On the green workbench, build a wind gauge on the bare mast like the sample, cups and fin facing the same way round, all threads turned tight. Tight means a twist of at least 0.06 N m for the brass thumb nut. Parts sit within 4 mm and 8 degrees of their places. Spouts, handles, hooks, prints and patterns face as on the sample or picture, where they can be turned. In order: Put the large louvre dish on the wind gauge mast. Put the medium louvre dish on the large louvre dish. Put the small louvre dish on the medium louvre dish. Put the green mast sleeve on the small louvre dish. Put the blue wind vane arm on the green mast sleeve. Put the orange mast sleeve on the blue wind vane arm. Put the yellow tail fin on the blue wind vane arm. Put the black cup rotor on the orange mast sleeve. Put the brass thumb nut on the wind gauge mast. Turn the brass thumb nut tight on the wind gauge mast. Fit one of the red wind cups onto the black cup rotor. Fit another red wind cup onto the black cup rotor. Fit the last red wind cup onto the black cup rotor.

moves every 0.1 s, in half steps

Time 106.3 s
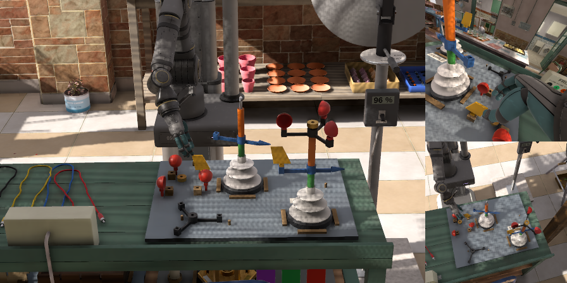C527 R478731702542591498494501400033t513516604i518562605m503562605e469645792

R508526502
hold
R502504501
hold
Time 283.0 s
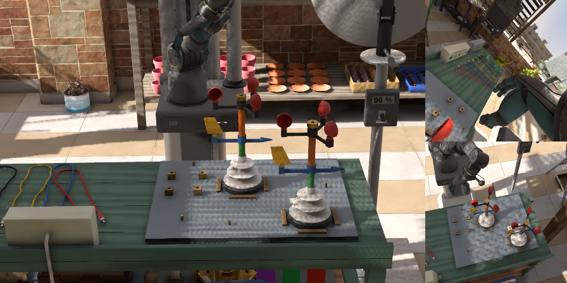C527 R483659696502600499400502506052t513507604i518571606m503571606e496651764

done
